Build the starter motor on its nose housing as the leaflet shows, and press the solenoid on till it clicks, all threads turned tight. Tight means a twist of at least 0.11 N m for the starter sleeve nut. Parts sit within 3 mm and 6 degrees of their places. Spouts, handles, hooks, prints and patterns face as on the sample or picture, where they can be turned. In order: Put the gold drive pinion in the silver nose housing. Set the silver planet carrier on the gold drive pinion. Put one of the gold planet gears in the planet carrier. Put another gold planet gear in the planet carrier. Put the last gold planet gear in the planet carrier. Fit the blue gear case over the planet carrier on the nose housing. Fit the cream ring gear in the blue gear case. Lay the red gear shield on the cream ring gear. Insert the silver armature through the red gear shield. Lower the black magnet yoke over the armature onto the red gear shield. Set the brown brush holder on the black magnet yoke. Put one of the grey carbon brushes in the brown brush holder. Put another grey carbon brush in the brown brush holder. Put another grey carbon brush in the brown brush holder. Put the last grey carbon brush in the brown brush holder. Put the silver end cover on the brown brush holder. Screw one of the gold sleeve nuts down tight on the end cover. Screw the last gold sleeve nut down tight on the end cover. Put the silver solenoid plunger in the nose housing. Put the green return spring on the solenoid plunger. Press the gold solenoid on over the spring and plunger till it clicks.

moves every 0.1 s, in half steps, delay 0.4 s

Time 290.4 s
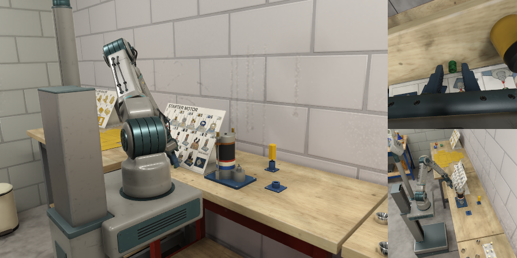C512 R476617594530594517449500586032e433491539

R500500500500500500468
hold
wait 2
R500498500
R500486500
R500470500
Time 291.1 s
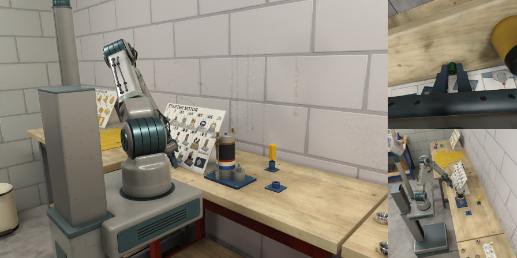C512 R476618594530594517449500586013e433491539

R503444498
R506422495500498500500
R515406490500492500500
R526400482500486500500
R540402473500478500500
R549408466500472500500
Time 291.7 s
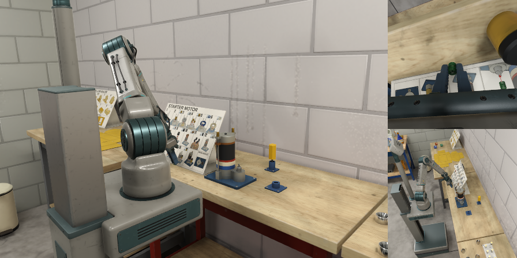C512 R476609594529594518449500586013e434484533

R558416461500468500500
R563424457500466500500
R565434456497464500500
R566440455497462500500
R566448455500462500500
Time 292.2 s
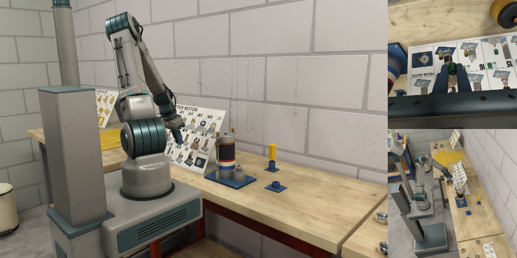C512 R487582586525594524431499573013e448466513

R567454452500462500500
R567460452500462500500
R565464453500462500500
R565470453499462498500
R567474452499460498500
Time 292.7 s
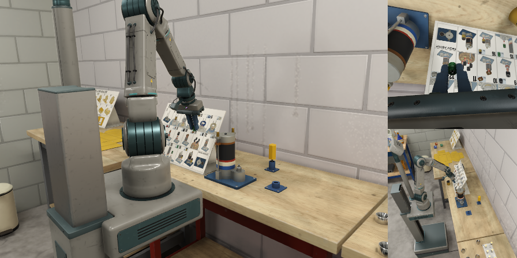C512 R505566574515594531411500545013e464458494

R568482454500460500500
R567488452500462500500
R567498452499462498500
R564510452499462498500e529510530
R564530455499462498500
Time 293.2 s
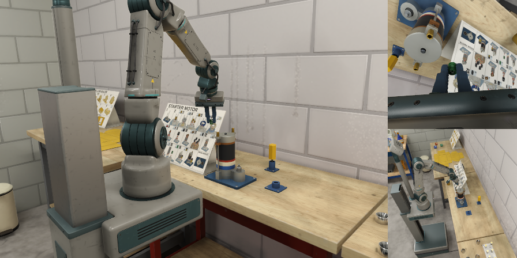C512 R520559562505594534401500515013e470457486

R557552460499466498500
R543578468500476500500
R527596479500484500500
R510604490
R502600496
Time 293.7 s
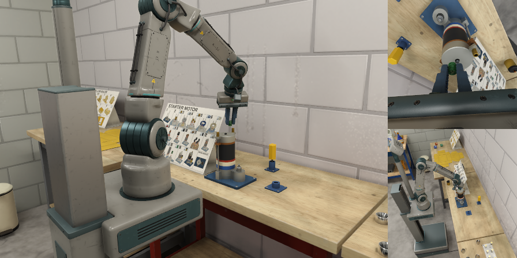C512 R538562550494594533402500481013e479460494

R499586498
R499570498500500500500e536530533
R500546500e524522524
R500528500
R499512498
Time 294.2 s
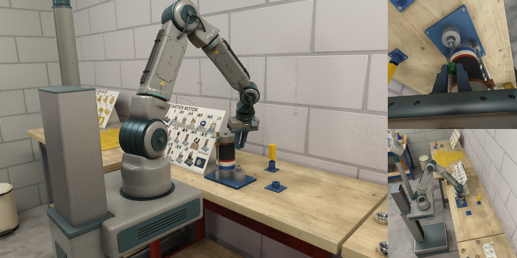C512 R542589546491594532404500472013e494468506

hold
R500500500
hold
hold
R500502503
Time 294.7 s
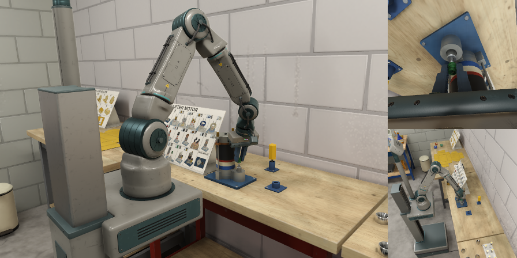C512 R542596546491594532404500472013e498471509

R500506503503500500500
R500510503
R500510500
R500508500
R500508500
R500510500
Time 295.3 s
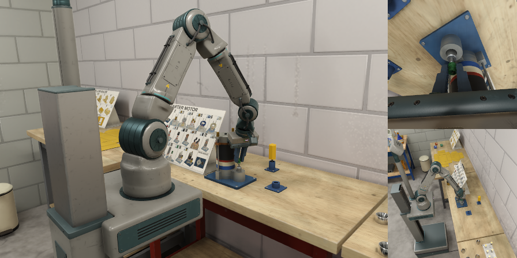C512 R542598546490594534404500472013e499472510

R500510500
R500508500
R500508500
hold
hold
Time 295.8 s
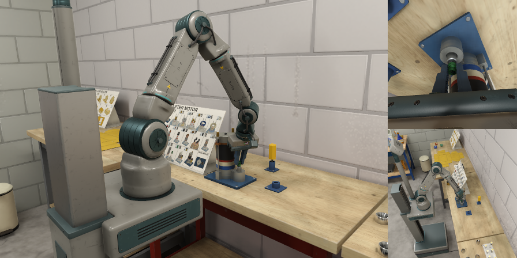C512 R542600547490594534404500471013e501473510

R500502500500500500510
R500502500500500500506
hold
hold
hold
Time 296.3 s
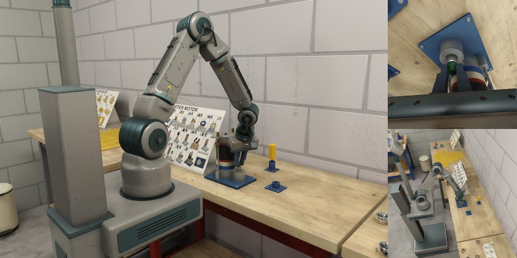C512 R542601547490594534404500471019e501474511

hold
R502486499500500500540
R502470499500500500540
R500444500500500500540
R498422501500500500510
R500404500
R500394500
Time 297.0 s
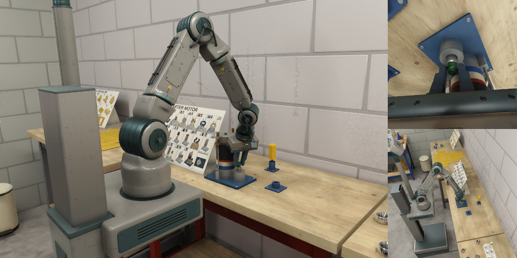C512 R543598546490594534404500472053e500472510

R500394500e445468460
R500400500
R497416505
R489434509
R463462524
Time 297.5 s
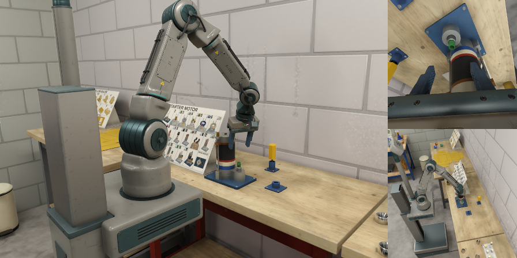C512 R542574546491594534404501472063e486463499

R440484540500498500500
R421506552
R412518557498498501500
R411526558500498500500
R411532558500498500500
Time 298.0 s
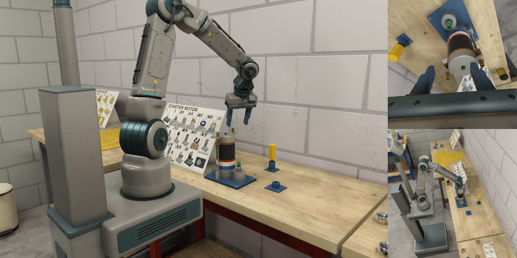C512 R537559550490594534404500472063e477459492

R411536555500498500500
R412536557500498500500
R412536557501498502500
R414538556501498502500
R416540554500498500500e479512545
